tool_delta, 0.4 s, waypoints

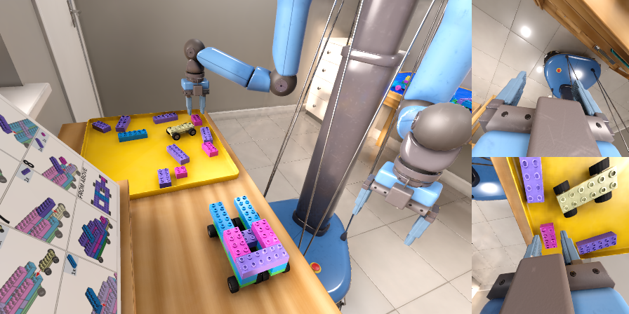R -130 408 893, 0 100 -1, -93 -1 -38, 40. L 336 378 339, 0 100 0, -71 0 70, 94. Base. Camera 472, 4 57 82, 100 -7 0

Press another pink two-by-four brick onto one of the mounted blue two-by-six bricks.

R484494506500499500500 L500500500 B500500500
